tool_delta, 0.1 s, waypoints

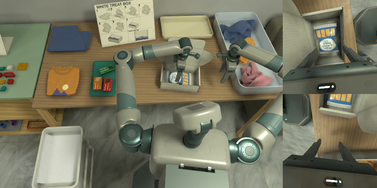R 523 1095 825, -1 100 0, 12 0 99, 76. L 247 1108 859, 1 100 6, -11 6 -99, 108. Base. Camera 1981, 1 85 53, 100 -1 0

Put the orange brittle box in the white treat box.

R501500500500500501500 L433506488502500501500 B500500500
